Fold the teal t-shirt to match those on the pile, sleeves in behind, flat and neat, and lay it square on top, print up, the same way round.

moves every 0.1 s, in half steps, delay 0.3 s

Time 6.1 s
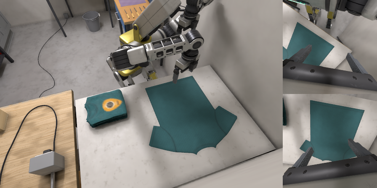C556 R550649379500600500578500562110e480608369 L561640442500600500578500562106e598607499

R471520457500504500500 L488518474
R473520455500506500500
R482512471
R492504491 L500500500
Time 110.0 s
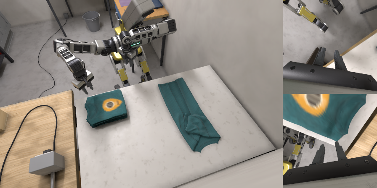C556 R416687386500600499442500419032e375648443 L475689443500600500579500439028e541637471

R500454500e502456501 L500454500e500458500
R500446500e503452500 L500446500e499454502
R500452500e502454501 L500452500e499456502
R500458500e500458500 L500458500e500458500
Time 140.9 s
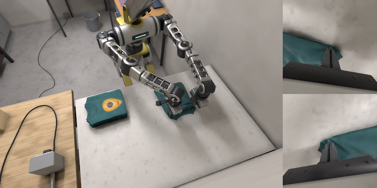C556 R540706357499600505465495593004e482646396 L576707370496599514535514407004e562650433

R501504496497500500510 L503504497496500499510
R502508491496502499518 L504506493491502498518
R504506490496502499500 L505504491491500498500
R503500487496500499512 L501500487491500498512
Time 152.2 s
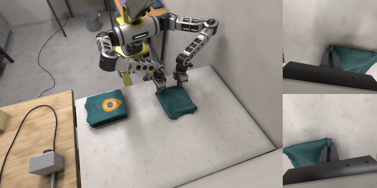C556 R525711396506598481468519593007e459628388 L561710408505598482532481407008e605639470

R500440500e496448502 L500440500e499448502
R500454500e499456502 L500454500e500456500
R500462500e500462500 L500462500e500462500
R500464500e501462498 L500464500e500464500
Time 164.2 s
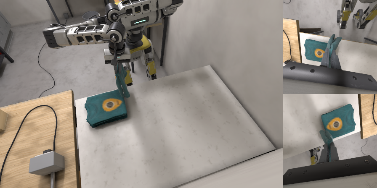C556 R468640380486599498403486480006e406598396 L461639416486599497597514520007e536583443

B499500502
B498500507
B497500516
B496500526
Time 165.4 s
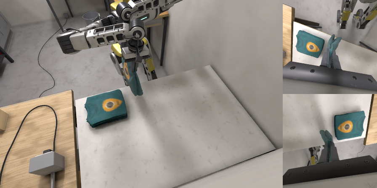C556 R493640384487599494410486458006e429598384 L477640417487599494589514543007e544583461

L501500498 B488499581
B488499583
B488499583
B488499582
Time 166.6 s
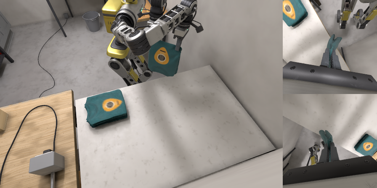C556 R550640424494599488458486410006e501598384 L517640440494599487542514590007e540583516

R498500499 B495500532
R498500499 B497500523
B498500513
R500500497 B498500505
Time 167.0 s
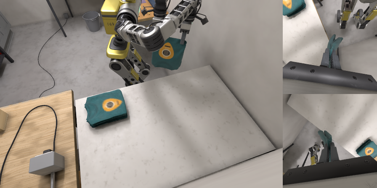C556 R557640436495599487469486406006e513598389 L522639447496599486530514594007e536583525

B493500501
L498500499 B483500500
B471500500
B460500499
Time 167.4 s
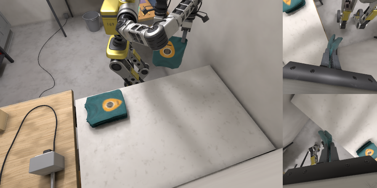C556 R557640437496599487472486405006e514598390 L522640448496599486528514595007e534583527

B451500499
B444500500
B439500500
B435500500
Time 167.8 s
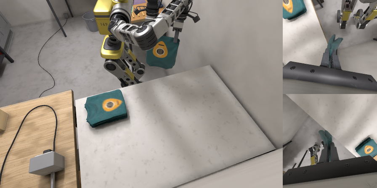C556 R542640438496599487471486405006e498598391 L506640449496599486528514595007e518583528

B433500499
B433500499
B435500500
B438500500
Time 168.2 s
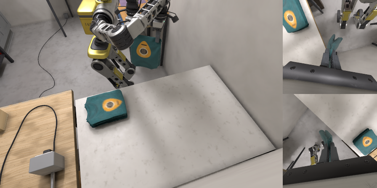C556 R514640439496599487471486405006e471598392 L478640450496599486528514595007e491583529

B444500500
B451500499
B460500500
B470500500
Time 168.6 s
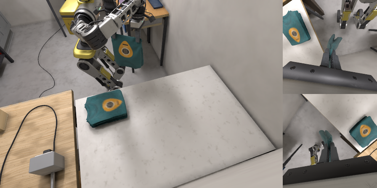C556 R487639441496599487471486405006e444598394 L451639451496599486528514595007e464583530

B481500500
B492500499
B499500496
B501500488
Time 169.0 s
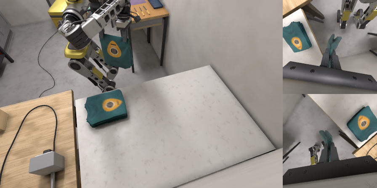C556 R473639442496599487471486405006e430598395 L437639452496599486528514595007e450583531

B501500477
B501500467
R498500499 L498500499 B501500458
B501500450
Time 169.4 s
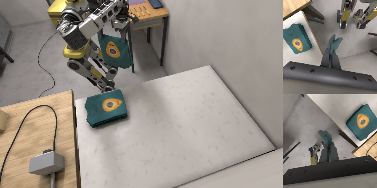C556 R471640438495599487468486406006e426598393 L436640450496599487532514594007e451583529

R498500499 B502500442
B502499435
R498500499 B502499430
L498500499 B502500425
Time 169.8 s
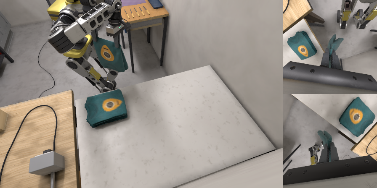C556 R460640426494599488455486412006e409598388 L427640443494599487545514588007e454583518

B503500422
L499498502500502500500 B503500419
R500500500500502500500 B503500418
B503500418
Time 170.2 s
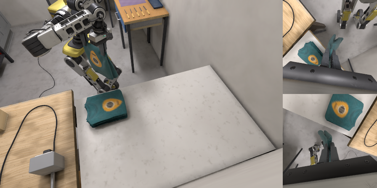C556 R441640411491599490437486424006e383599384 L412640434491599489563514576007e455583502

L500500500 B503500420
B503500423
B502500427
B502499432
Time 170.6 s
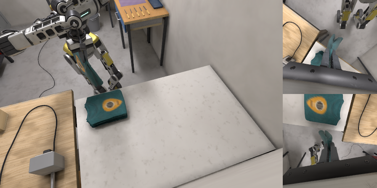C556 R417640399489599492420486442006e354599387 L395639429489599492580514558007e452583484

B502499438
R501500498 B502500445
B502500453
B502500461
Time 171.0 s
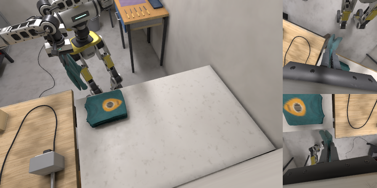C556 R394640394488599495410486460006e330599396 L379640428487599494590514541007e446583470

B501500471
B500500481
R502498501 L502500501 B500500490
R503498500 L503500500
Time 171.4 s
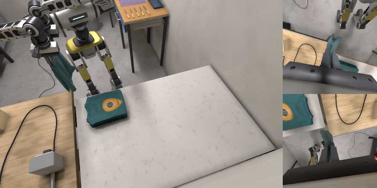C556 R381640393487599496405486471006e318599402 L370640428487599496595514530007e442583462

R503500500
hold
hold
hold
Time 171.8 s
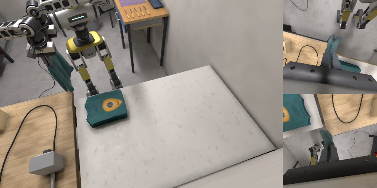C556 R379640393487599496405486472006e316598403 L369640428487599496595514528007e441583461

hold
hold
hold
hold
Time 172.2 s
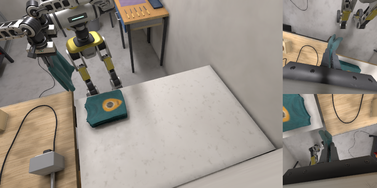C556 R379640393487599496405486472006e316598403 L369640429487599496595514528007e441583461

hold
hold
hold
hold
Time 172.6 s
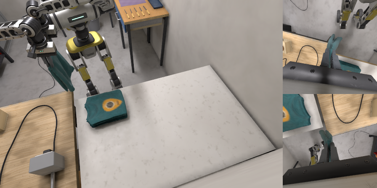C556 R379640393487599496405486472006e316598403 L369640429487599496595514528007e441583461

hold
hold
hold
hold
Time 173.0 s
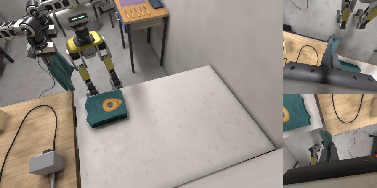C556 R379640393487599496405486472006e316598403 L369640429487599496595514528007e441583461

B503500500
B513500500
B528500501
B543500501
B553500501
B555500501
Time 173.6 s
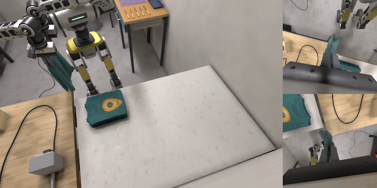C556 R381639391487599496405486472006e319598399 L370639426487599496595514528007e444583457

B549500502
B537500501
B522500500
hold
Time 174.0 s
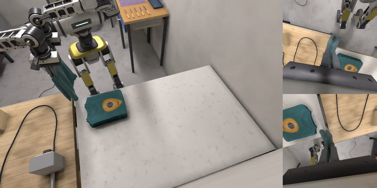C556 R393640371487599497405486472006e331598379 L382640406487599496595514528007e456583438

hold
B499500500
B502500500
B504500501
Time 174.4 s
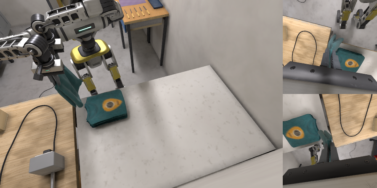C556 R397640364487599497405486472006e334598374 L386640399486599496595514528007e459583433

B505500501
B506500500
B507500500
B507500500
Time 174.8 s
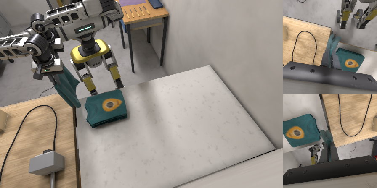C556 R397640363487599496405486472006e334598373 L387640399487599496595514529007e459583432

B508500500
B509500500
B509500500
B509500500
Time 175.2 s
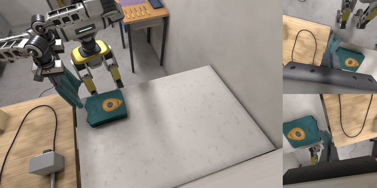C556 R399640361487599496405486472006e336598371 L388640396487599496595514529007e461583429

B510500500
B510500501
B511500501
B511500500
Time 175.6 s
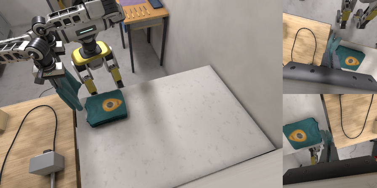C556 R401640358487599496405486472006e338598367 L390640393487599496595514529007e463583426

B511500500
B511500500
B511500500
B511500500
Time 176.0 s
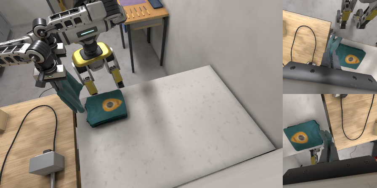C556 R403640354487599496405486472006e340598363 L392640389487599496595514529007e465583422

B510500500
B510500500
B510500501
B510500501
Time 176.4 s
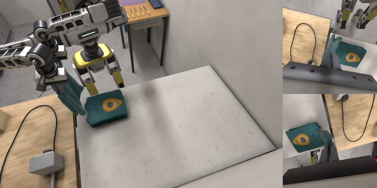C556 R406640349487599496405486472006e343598359 L395640385487599496595514529007e467583418

B509500500
B508500500
B507500500
B507500500
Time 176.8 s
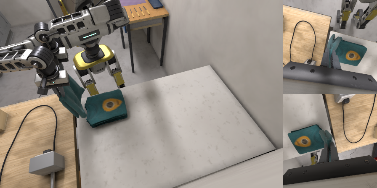C556 R408640346487599496405486472006e345598355 L397640381487599496595514529007e470583414

B506500500
B505500500
B505500500
B504500500
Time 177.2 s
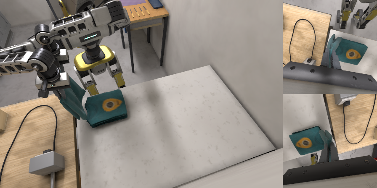C556 R410640343487599496405486472006e346598353 L399640379487599496595514529007e471583412

B503500500
hold
hold
hold
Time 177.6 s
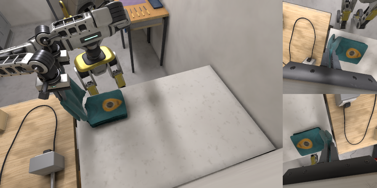C556 R411640341487599496405486472006e347598351 L400640377487599496595514529007e472583410

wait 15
R495502493499500504500 L494502495499500504500
R491504486496500510500e506488502 L491504489496500510500
R489508485495500512500e507484504 L491508486495500512500
R489508488495500512500e506488502 L492510488496500510500
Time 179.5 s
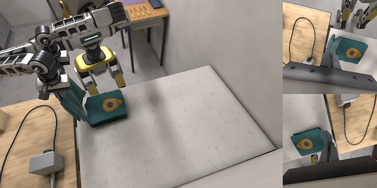C556 R410640341486599496405485472006e348598351 L399640377486599496595515529007e472583410

R491510489496500510500e506490502 L491510489498502509500
R492512491498500509500e506490502 L492512491498502509500
R495514493498500506500e506490502 L495514493498500509500
R498516496498500506500e507492501 L497516497496500507500
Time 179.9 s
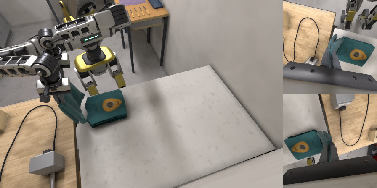C556 R408642338478597493407477472006e349596352 L397642374478597493593523528007e474586409

R498520499498500506500e507498498 L498520499498500506500
R498526499498500506500e507504495 L500526500499500504500
R500532500e505508494 L500532500499500504500
R500534500500500503500e505510494 L500534500
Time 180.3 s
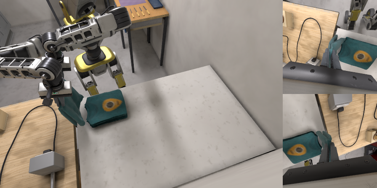C556 R407645337473596492408472472006e351594352 L396645373473596492592528528007e476588408

R500530500 L500530500
R500524500499500502500 L500522500499500502500
L500512500
R500504500
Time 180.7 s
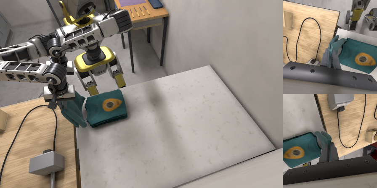C556 R407652337471595491409470472006e352596351 L396652373471595491591530528007e478590407

R500500500
hold
hold
hold
hold
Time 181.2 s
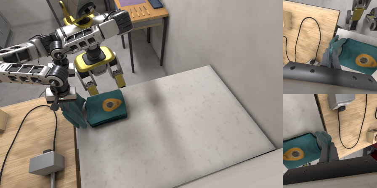C556 R407654337471595491409469472006e352597350 L396654373471595491591531528007e478591406

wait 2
R506500502 L504500501
R510500504 L510500504502502501500
R515500505 L515500505
R515500505 L515500505
R515500505 L515502505
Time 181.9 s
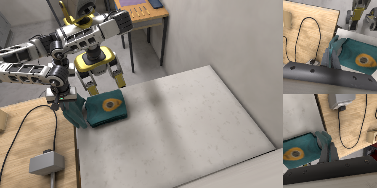C556 R408654338471595491409469472006e353597350 L397654373470595491591531527007e479591407

R516502506 L516502506
R520502507 L519502506
R520502507 L520502507
R522502508 L520502507
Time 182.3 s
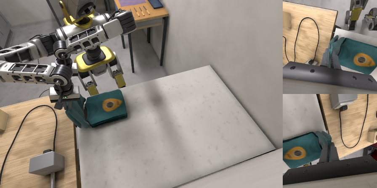C556 R411654339471595491409469472006e356596349 L401654374470595492591531527007e483591407

R523504507 L522502508
R525504508 L525504508
R525504508 L526504510e522492511
R526504507e530492499 L527504508
